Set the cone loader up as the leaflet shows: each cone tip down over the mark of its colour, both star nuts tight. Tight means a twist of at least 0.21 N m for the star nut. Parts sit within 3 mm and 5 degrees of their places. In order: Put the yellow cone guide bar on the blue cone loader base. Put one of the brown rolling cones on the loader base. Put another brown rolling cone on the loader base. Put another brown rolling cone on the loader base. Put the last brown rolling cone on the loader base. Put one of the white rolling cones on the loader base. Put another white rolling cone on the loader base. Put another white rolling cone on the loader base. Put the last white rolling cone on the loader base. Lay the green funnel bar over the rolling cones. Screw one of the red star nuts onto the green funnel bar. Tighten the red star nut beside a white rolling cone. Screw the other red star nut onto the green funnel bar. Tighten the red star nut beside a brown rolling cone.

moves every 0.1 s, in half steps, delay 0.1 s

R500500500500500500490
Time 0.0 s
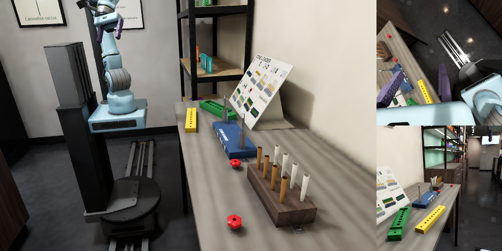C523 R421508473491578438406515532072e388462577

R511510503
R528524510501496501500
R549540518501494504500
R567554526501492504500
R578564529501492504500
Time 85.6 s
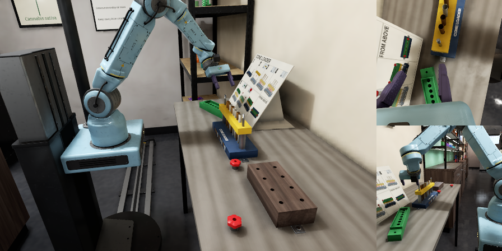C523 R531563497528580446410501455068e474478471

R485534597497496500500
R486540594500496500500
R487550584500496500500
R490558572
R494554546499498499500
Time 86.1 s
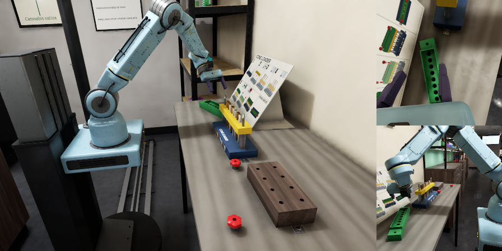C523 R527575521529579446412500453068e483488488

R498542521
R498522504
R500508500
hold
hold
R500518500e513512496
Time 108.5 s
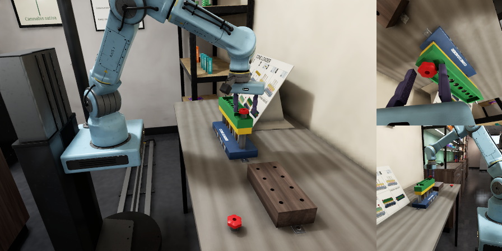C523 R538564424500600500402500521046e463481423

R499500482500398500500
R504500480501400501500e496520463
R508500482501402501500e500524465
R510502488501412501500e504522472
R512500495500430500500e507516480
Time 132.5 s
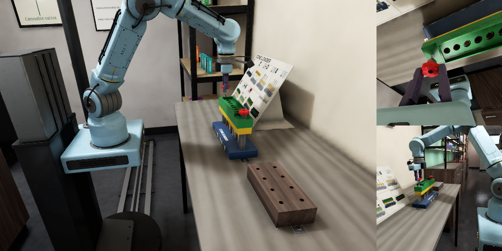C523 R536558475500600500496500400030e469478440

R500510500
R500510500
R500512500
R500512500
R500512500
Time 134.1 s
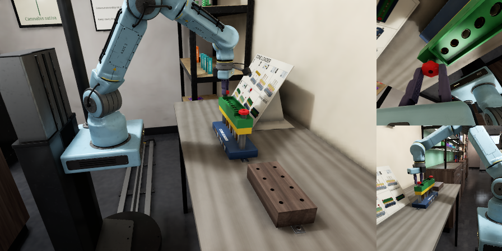C523 R534563476500600500442500418030e468477444

R492502510500606497500
R497502511499604499500
R498502513500604500500
R501502513500604497500
R504502513500606497500
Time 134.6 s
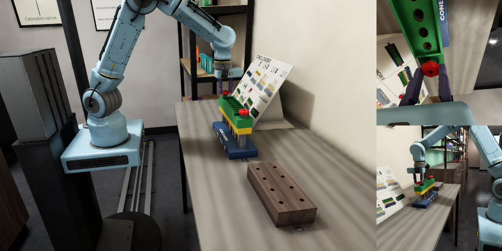C523 R533563479500600500400500503030e466473453

R506500513500606497500
R509500510500608497500
R511500509500608497500
R514500506499610499500
R515500505499610499500
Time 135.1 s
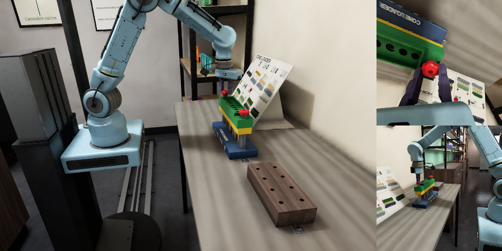C523 R535564482499600500449499586030e467473461

R517500501499610499500e505502520
R517500498499610499500e506502519
R516500494497612497500e505502523
R515500492497616497500
R513500488499616499500
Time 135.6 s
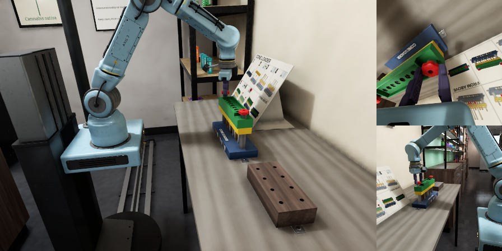C523 R539564482500600500550500587030e468474467

R509500486499614499500
R508498485499614499500
R504498483499614499500
R501498483499616499500
R498498483499616499500
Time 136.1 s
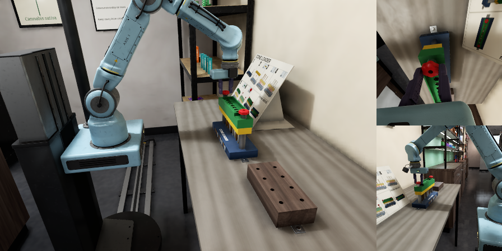C523 R541564478500600500600500498030e468474474

R494498484500616497500
R491498487500614497500
R488498490499614499500
R486498491499614499500
R487498495500602500500e489496518
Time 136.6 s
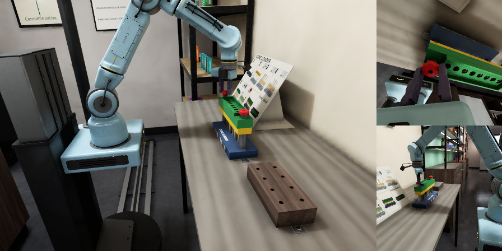C523 R538564475500600500545500411030e466474480

R489498497500582500500
R492498500499560499500
R494498500499542499516
R497498500500522500500
hold
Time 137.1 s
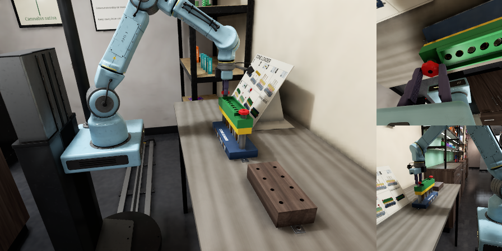C523 R536564475500600500496500400042e465473483

hold
R500500500500498500500
R502500496500486500500
R503500492500468500500
R509500492500442500500
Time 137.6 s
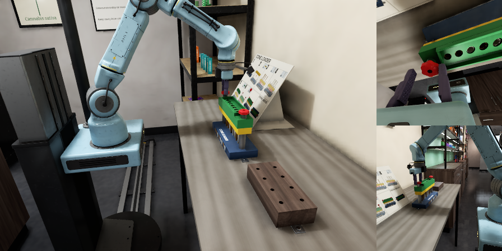C523 R537564474500600500507500400046e465473482

R516502497500420500500
R520502504499402501500
R518500508499392501500
R515500513500390500500
R512500516500388500500
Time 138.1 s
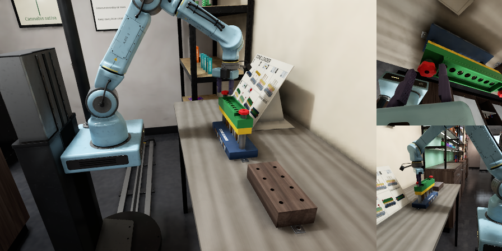C523 R541564475500600500583500444046e468474477

R509500519500388500500
R505500520499390501500
R500500521499390501500e504502475
R498500521500390503500
R492500518501390501500
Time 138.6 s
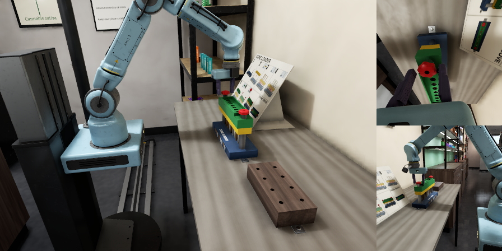C523 R542564480500600500590500544046e470475471

R488500516500388500500
R484500512500388500500
R481500509499388501500
R481500506499390501500
R479500503499388501500
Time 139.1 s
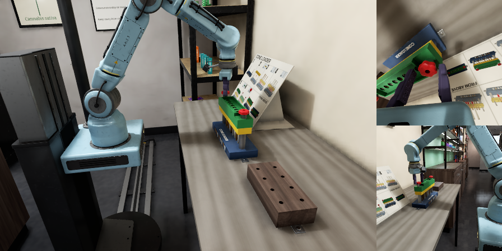C523 R538564484500600500506500600046e468474465

R479502498500390503500
R480502493501388501500
R482500489500392500500e490496466
R485498487500394500500
R488500484499392501500
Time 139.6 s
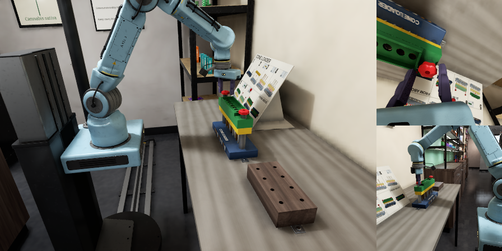C523 R533564482500600500418500557046e465473457

R491502481499392501500
R495502480500394503500
R500500479501394501500
R504500480501394501500
R505500482500394500500
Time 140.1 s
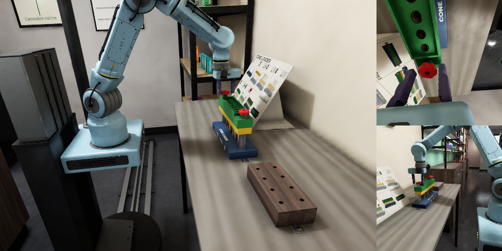C523 R532564477500600500408500461046e465474449

R512500484499394501500e513516458
R515500487499394501500
R516502488501402501500
R514502495501416501500
R513500502500436500500
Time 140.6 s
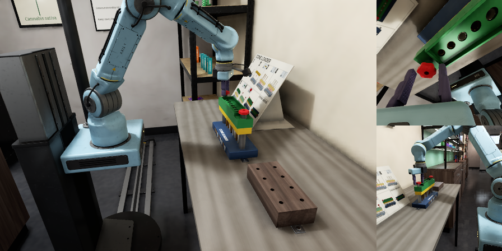C523 R535564473500600500476500403046e469478439

R507500507499460501500
R504500507499480501460
R501500504500492500460
R500500503500498500460
R500500500500502500465
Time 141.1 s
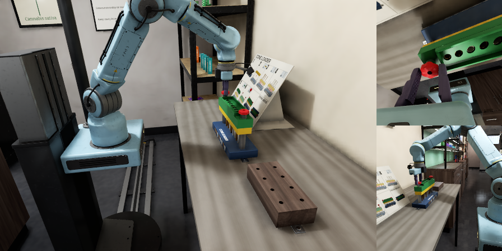C523 R536564475500600500497500400031e471480439

hold
hold
R500500497500500500500
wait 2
R497500500500530500500
R493500501500562500500
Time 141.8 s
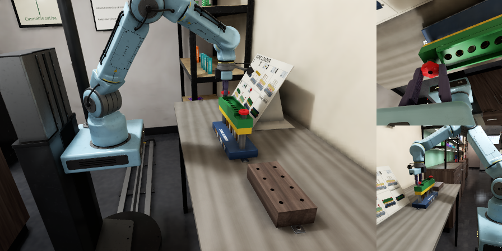C523 R536564475500600500488500401030e471479439

R491500502501586499500
R491500505500598497500
R491500508499604499500
R494500511500606497500
R497498511500604497500
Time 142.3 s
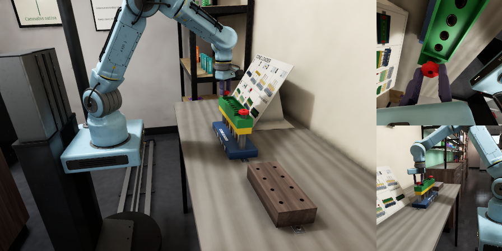C523 R533564477500600500415500447030e467475447

R498498513500604497500
R501498513500606497500
R505498512500604497500
R507498510497606497500
R509498510497606497500e502498526
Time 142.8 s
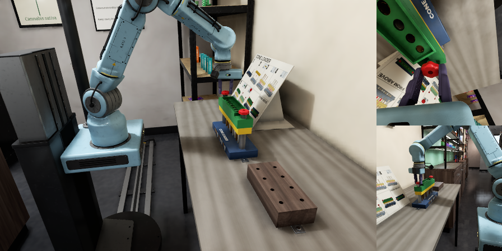C523 R533564481499600500409499542030e466473456

R511498509499608496500
R514498506499608496500
R514498503499612499500
R516498499499610499500
R516498497499610499500
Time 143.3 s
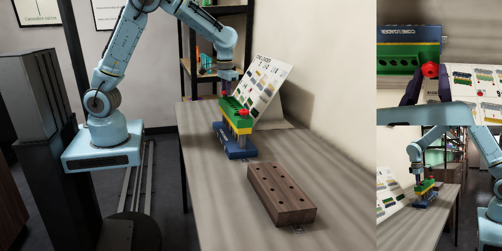C523 R537564482500600501488499599030e468473463

R516496494499612499500
R515496492499614499500
R512496489499616499500
R509496486499616499500
R508496485499616499500
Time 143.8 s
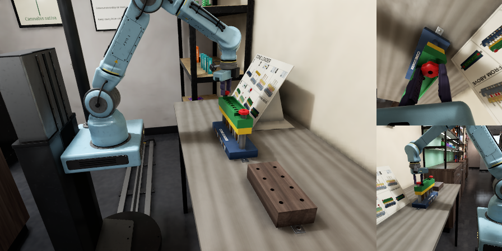C523 R540564481500600501581500559030e469474470

R504496483499616499500
R501496483499614499500
R497496484499614499500
R494496484499614499500e491498517
R491496487499616499500
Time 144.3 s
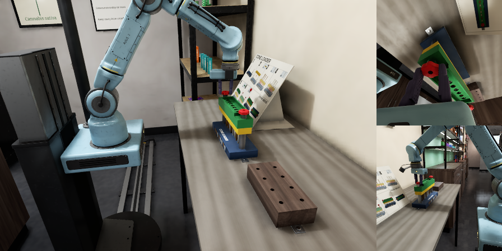C523 R540564477500600500590500456030e468474476

R488496490499616499500
R486496491499612499500
R487496495499600499500
R489496497499582499500
R492496500499562499500
